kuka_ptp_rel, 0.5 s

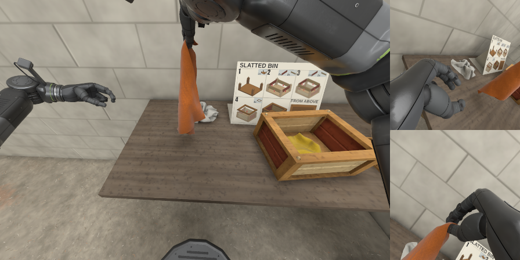R joints 121 15 -70 98 44 -88 68, 558 41 402, 59 10 -80, 79 14 60, 0, tips 16 36 126, 23 49 125, 9 51 127, -10 43 56, -22 41 51. L joints 89 60 -66 51 146 -81 -3, 576 365 200, -27 -87 -41, -96 29 0, 27, tips 15 -26 125, 24 -68 125, 6 -68 125, -10 -40 66, -21 -39 60. Torso joints 184. Base. Head 3 35. Camera 162 7 469, 71 4 -70, 5 -100 -1

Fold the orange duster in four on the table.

R: PTP_REL {A1 1.23, A2 0.19, A3 0.79, A4 -0.42, A5 0.70, A6 -1.45, A7 -0.83}
L: PTP_REL {A1 0.00, A2 -0.02, A3 0.00, A4 -0.07, A5 0.01, A6 -0.04, A7 -0.03}
